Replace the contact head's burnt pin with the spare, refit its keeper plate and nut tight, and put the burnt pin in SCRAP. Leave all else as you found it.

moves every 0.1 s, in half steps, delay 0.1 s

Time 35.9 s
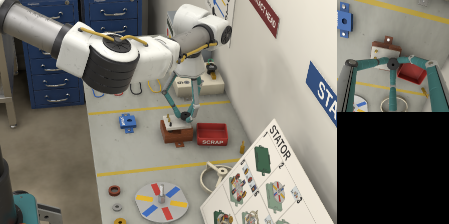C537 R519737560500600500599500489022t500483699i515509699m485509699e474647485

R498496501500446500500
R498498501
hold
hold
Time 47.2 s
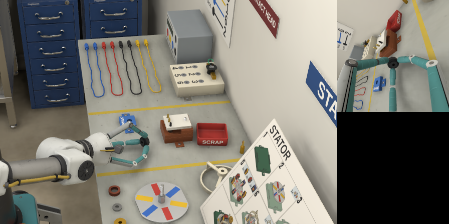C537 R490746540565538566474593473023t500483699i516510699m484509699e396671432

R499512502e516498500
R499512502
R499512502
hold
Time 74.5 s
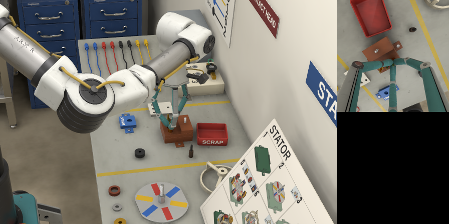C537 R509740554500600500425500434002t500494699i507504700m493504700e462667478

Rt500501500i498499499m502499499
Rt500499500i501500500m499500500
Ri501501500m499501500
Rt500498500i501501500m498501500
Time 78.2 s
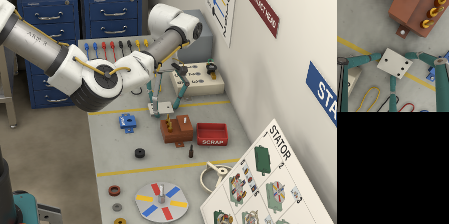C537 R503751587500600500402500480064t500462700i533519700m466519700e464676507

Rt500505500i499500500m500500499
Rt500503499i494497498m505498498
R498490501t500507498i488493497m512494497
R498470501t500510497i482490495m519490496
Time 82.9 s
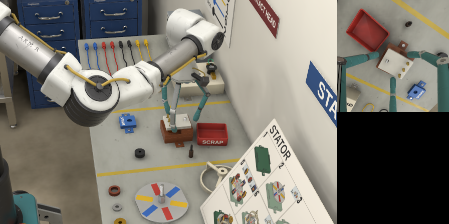C537 R515739559500600500402500480076t500456700i538522700m461523700e464669486

R464448470500452500500t500512500i490494500m510494500
R445462450500428500500t500505500i491494500m509494500
R429478438500406500500t500505500i495497500m504497500
R421490432500390500500t500503499i497498499m502499499
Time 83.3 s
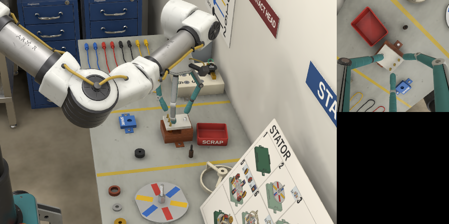C537 R512732556500600500407500463053t500468700i529517700m471517700e464665479

R419498429499378502500t500509498i492496498m508496498
R419506429498374501500t500501500i499500500m501500500
R428524436498374501500
R439548449499380502500
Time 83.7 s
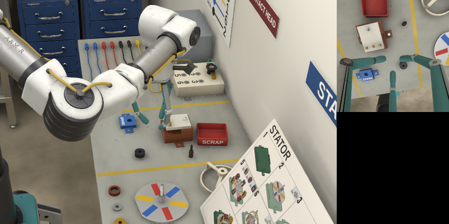C537 R497731543501600500458500409036t500475698i521512699m478513698e458660463

R456562464499392502500
R474560481499410502500i501500500
R489542493500434500500
R494524498500462500500
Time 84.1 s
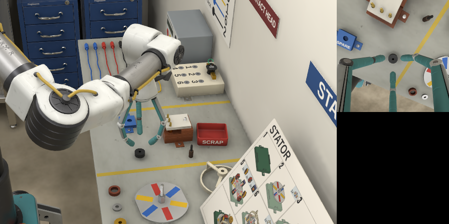C537 R489740535500600500522500402043t500472699i524514700m475514699e453658455

hold
hold
hold
hold
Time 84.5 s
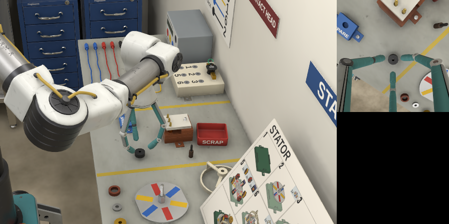C537 R488743535500600500538500407043t500472699i524514700m475514699e452659455

R499514502
R497530503
R497538503
R497532503t500503500i497499500m502499500
R497520503t500505500i495498500m504498500
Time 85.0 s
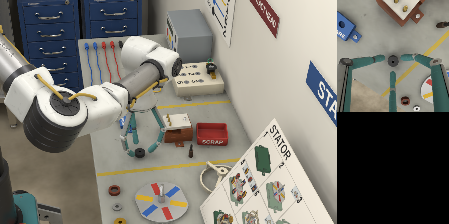C537 R488747535500600500538500407043t500472699i524514700m475514699e452660456

R497510503t500505500i496497500m504498500
Rt500505500i496497500m504498500
R498500501t500505500i496497500m504498500
Rt500505500i496498500m504498500
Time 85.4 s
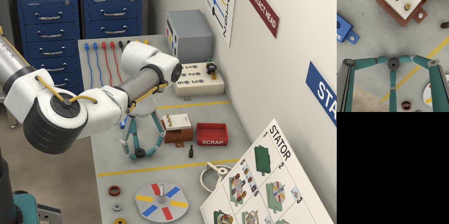C537 R488750535500600500538500407032t500478699i520511700m480512699e452661456

Rt500505500i496498500m504498500
Rt500501500i499500500m499500500
Rt500505498i492495497m507495497
R498490501500496500500t500511496i484491494m516491494
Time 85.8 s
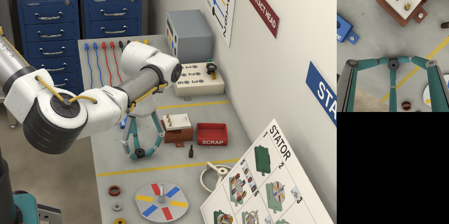C537 R488750535500600500538500407026t500482700i517510700m482511700e452661456

R498474501500486500500t500516494i479487491m522488492
R501446504500466500500i479488492
R506416508500440500500
R527404524500414500500i478490492
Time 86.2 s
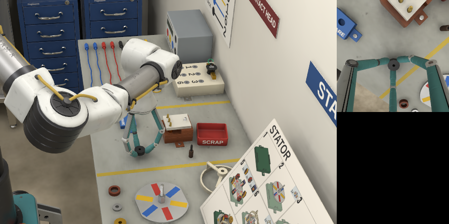C537 R488748535500600500542500409022t500485698i516508699m483510699e452660456

R552416547500394500500t500513496m520487492
R577442568500380500500
R596468585500374500500
R603486589498374499500
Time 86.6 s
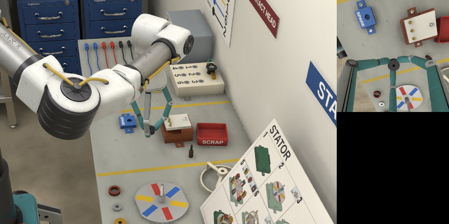C537 R496733542500600500586500449022t500485698i516508699m483510699e459655461

R601498588499378498500
R584504574501390498500i478491492m521488492
R561510553501406498500
R535512532501430498500
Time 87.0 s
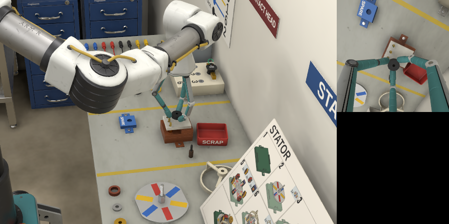C537 R514732556499600500598501519022t500485698i516508699m483510699e470653479

R517508515501460498500
hold
R499498502501496498500
hold
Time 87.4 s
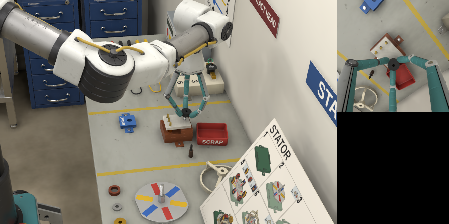C537 R519734560499600500588501548022t500485698i516509699m483510699e472652485

hold
hold
Ri478491492m522489492
R496498499
hold
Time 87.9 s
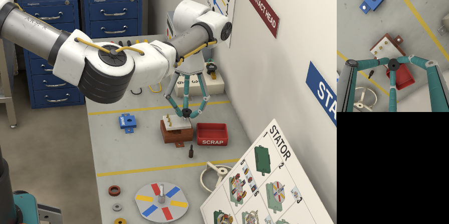C537 R519734560500600500588500548022t500485698i516509699m483510699e472652485

hold
hold
R495500503500486500500
R495502503500474500500
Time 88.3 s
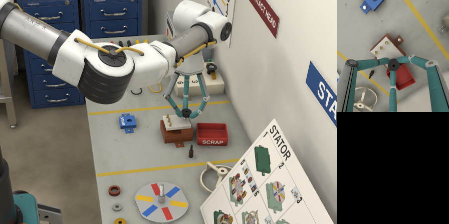C537 R519734560500600500588500548022t500485698i516509699m483510699e472652484

R495504503500474500500i477492491
R497508503
R498510501
R498512501
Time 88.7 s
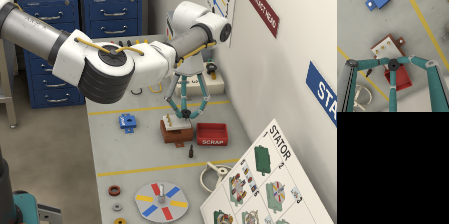C537 R518735560500600500581500558022t500485698i515509699m483510699e472653485

R498508501
hold
hold
R498498501500548500500t500515495i475489490m527488489
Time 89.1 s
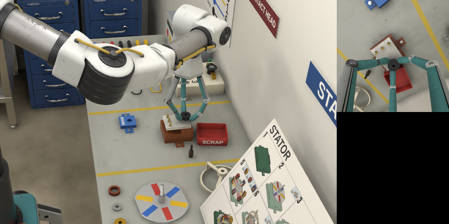C537 R518737560500600500581500559022t500485698i515509699m482510699e472653485

R499498504500598500500t500517494i472488488m530486488e493520502
R499498504500632500500i471488488
R498498506500644500500t500518494i470489488
R499498504500646500500i470490488
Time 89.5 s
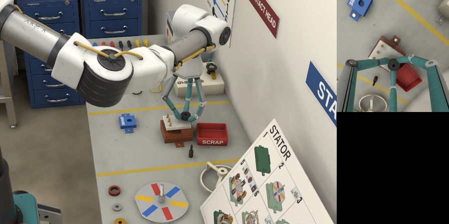C537 R518737560500600500598500519022t500485698i516508699m483511699e471656485

R501498504500648500500
R501498502500646500500
R501498502500646500500
R502498501500648500500e488524505
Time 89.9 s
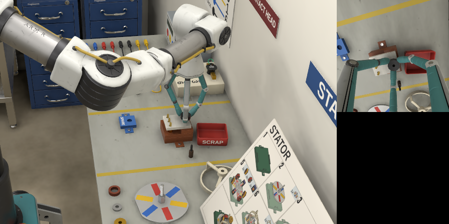C537 R519737561500600500584500446022t500485698i516508699m483511699e470659486

R502498501500648500500
R501498498500648500500t500517494i469491488m528484488
R501498498500648500500
R499498498500648500500
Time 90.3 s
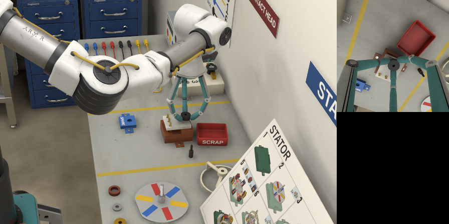C537 R519737561500600500502500400022t500485698i515509699m483511699e469662487

R499498498500646500500e488528507
R497498497500646500500
R497498497500648500500
R497498497500648500500m530486487
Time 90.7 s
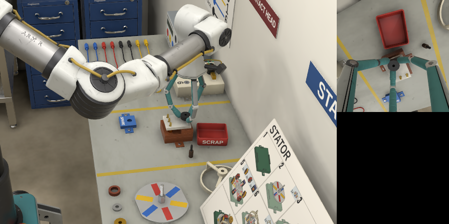C537 R520737560500600500425500434022t500485698i515509699m483510699e467667488

R494498498500648500500
R494498498500646500500e482532512
R494498498499646502500
R494498500499648502500
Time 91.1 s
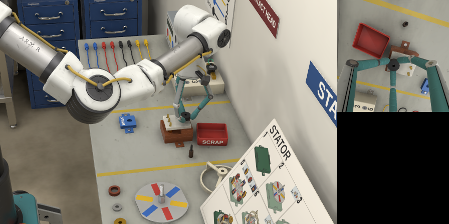C537 R520737560500600500401500516022t500485698i515509699m483510699e464671490

R494498500500648500500e489518510
R493498502498648499500
R493498502500646500500t500512496i477492491m522489491e498504501
R493498502500646500500t500504499i492497498m508496498
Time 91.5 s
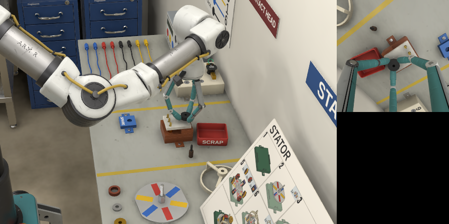C537 R519737559500600500449500586022t500486698i515509699m483511699e462675492

R495498503500640500500t500499500i501500500m499500500
R495498503500600500500t500499500i501501500m499500500
Rt500498500i501502500m499500500
R498498501t500498500i501502500m498501500
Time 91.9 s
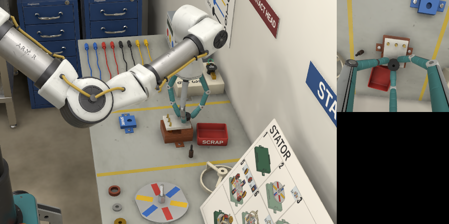C537 R518737560500600500525500597026t500483698i517509699m481512699e460678493

Rt500494500i504502500m496502500
Rt500494500i504502500
Rt500495501m499500500
R498498501500474500500
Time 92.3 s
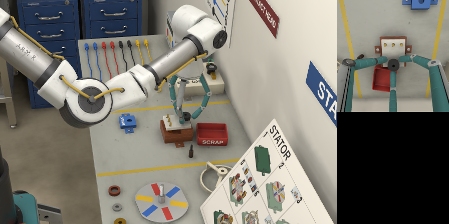C537 R518737560500600500533500594035t500478698i520512699m478514699e460678493

R498498501500430500500
R500496500500388500500t500499500
R500496500500366500500
R498496501500358500500
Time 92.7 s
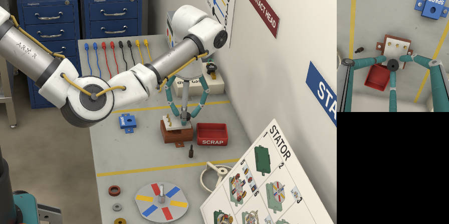C537 R518737560500600500500500600037t500475699i522513699m478513699e461676492

R498496501500356500500
R498496501501356498500
R498498501501356498500
R498498501500356500500
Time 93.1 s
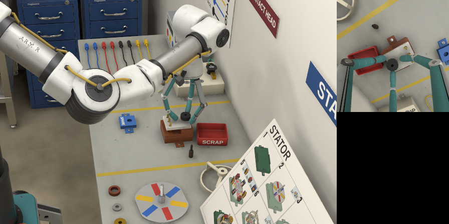C537 R519737560500600500425500566038t500475699i522513699m478513699e464670489

R497498503500356500500
R499496502500356500500
R500496500500356500500
R498496499500356500500e508482494
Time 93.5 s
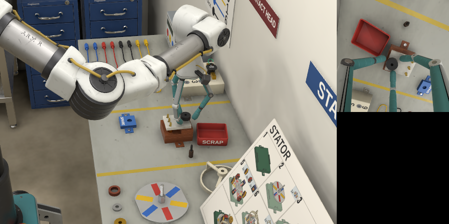C537 R519737560500600500401500487038t500475699i522513699m478513699e467665487

R498498501500356500500
R497498503501356498500
R498498501501356498500
R498496501500356500500
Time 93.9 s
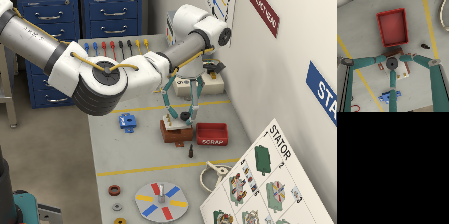C537 R519737560500600500436500423038t500475699i522513699m478513699e469662486

R498496501500356500500
R498496501500356500500
R498496501500356500500
R498498501500356500500
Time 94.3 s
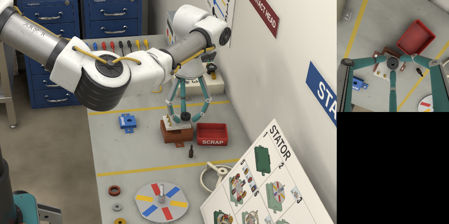C537 R519737560500600500527500404038t500475699i522513699m478513699e470658485

R499496502500356500500
R498498501500356500500
R498496501500356500500
R498498501500354500500t500505500i496498500m504498500
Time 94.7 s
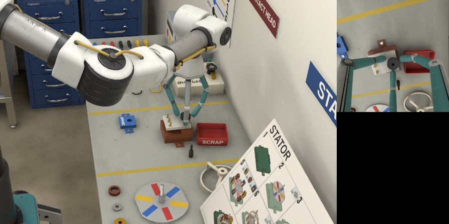C537 R519737560500600500590500457038t500475699i522513699m478513699e472654485

R499496502500354500500
R498498501500380500500t500505500i496498500m504498500
R498498501500428500500t500505500i496498500m504497500
Ri496498500
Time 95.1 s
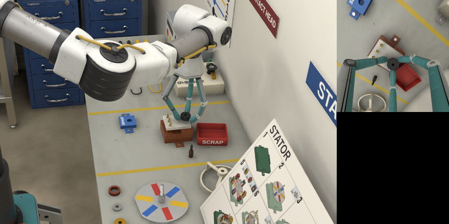C537 R519737560500600500593500538028t500480699i518511699m482511699e473651485

Rt500501500i499499500m501499500
R498496501500498500500t500508497i490493496m511494496
Rt500517494i480487492m521489492
Rt500522492i473484488m528485488
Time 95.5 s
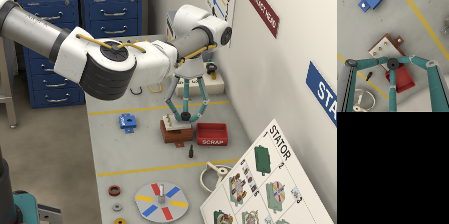C537 R519737560500600500587500550026t500481700i517510700m482510700e473651485

R498496501
Rm526485488
hold
R499494504
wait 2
R499494502501548498500e496514501
R498494501501596498500
R498494501500632500500
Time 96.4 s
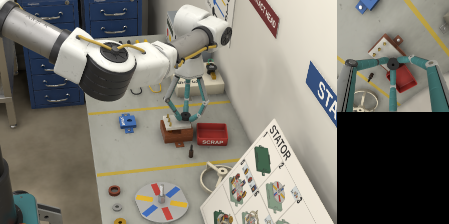C537 R519737560500600500593500538022t500483699i516509699m485509699e473651485

R499494502500644500500
R499494502500648500500
R499496502500648500500
R498496501500646500500
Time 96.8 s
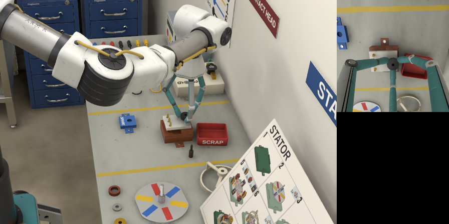C537 R519737560500600500590500456022t500483699i516509699m485509699e472654485

R498496501500646500500
R498494501498646499500
R498494501500648500500
R498494501500648500500
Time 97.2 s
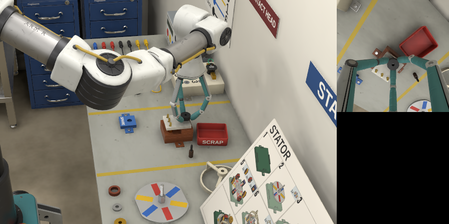C537 R519737560500600500525500403022t500483699i516509699m485510699e470657486

R498496501500648500500t500520493i473486488m525484489e489524503
R498496501500646500500
R498494501500646500500
R498494501500646500500
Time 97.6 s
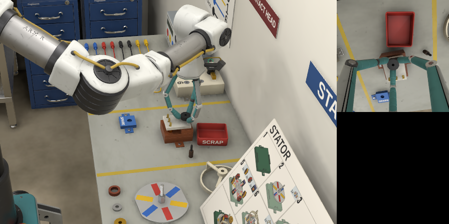C537 R519737560500600500442500419022t500483699i515509699m484509699e469661486

R498494501500648500500
R496496501500648500500
R496496501500646500500e489528512
R498496501500646500500
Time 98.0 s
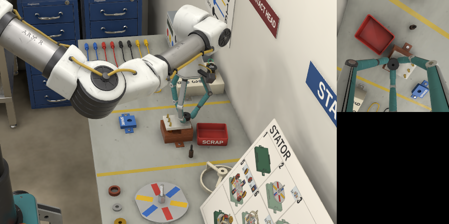C537 R519737560500600500400500493022t500483699i515510699m484509699e467665487

R498494501500646500500
R497494503500648500500
R497494503500648500500
R497496503500648500500
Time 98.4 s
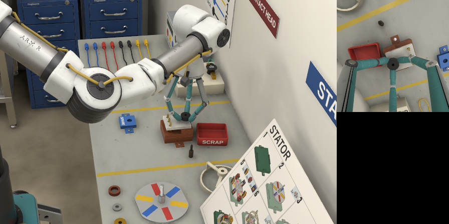C537 R519737560500600500430500571022t500483699i515509699m485509699e465670489

R498494501500646500500t500515495i480489492m519489492e483532518
R497494503500646500500t500505499i493496498m507496498
R498494501500638500500t500499500i501500500m499500500
R498496501500598500500t500499500i501501500m499500500
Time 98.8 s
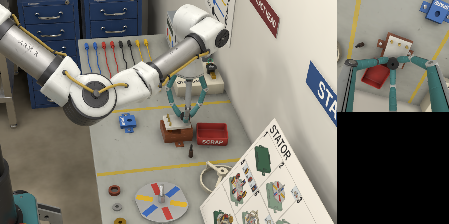C537 R519737560500600500509500600024t500482699i516509699m484509699e462675492

R498496501500552500500t500499500i501502500m498501500
Rt500499500i501502500m498501500
Rt500496500i503502500m496502500
Rt500495500i504502500
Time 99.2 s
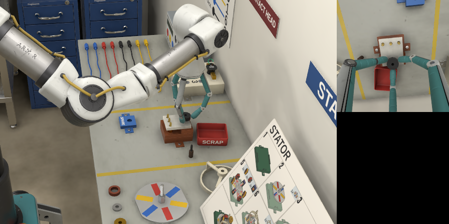C537 R519737560500600500541500591029t500479699i518511700m482511699e461677494

Rt500497500
Rt500499500m499501500
hold
R498500499
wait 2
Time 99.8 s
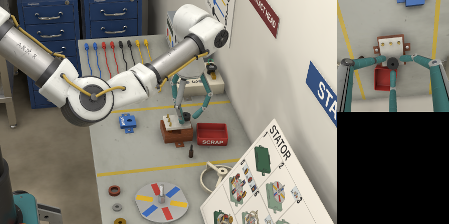C537 R519737560500600500541500591037t500475699i522513700m479513699e461677494

hold
R498498501500452500500
R498496501500404500500
R498496501500370500500
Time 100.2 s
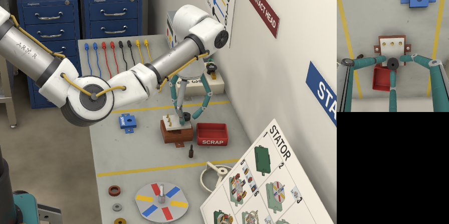C537 R519737560500600500535500594037t500475699i522513700m479513699e461677493

R498498501501358498500
R498498501501354498500
R498498499500354500500
R498496501500354500500e513476489
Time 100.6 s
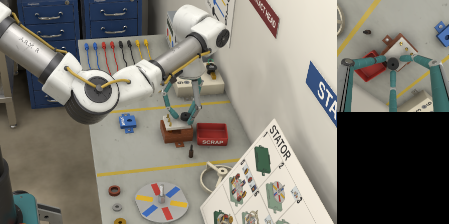C537 R519737560500600500447500585037t500475699i522513700m479513699e464672490

R498496501500354500500
R496498501500354500500
R498498501501354498500
R496498501500354500500
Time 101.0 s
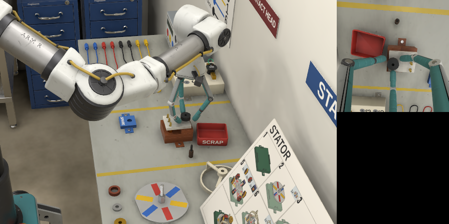C537 R519737560500600500401500515037t500475699i522513700m479513699e466667488

R498496501501352498500
R498496499500352500500
R498496501500354500500
R498498501500354500500
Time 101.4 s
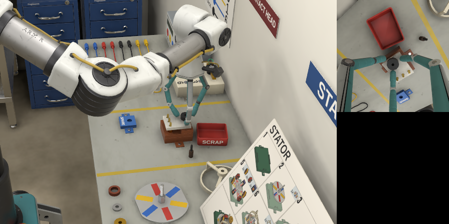C537 R519737560500600500419500442037t500475699i522513700m479513699e468662487

R498498501501354498500
R498498501500354500500
R498496499500354500500e505486495
R498496501500354500500
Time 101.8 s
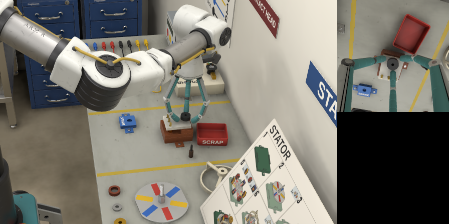C537 R519737560500600500502500400037t500475699i522513700m479513699e470658486

R498498501500352500500
R498496501500352500500
R498498501500352500500
R498498501500354500500
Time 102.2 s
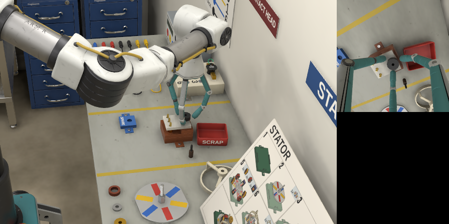C537 R519737560500600500578500438037t500475699i522513700m479513699e471656486

R498498501500354500500t500503500i498498500m502498500
R498498501500354500500t500505500i496497500m504497500
R498496501500362500500t500505500i496497500
R496498499500402500500t500505500i495498500m504498500
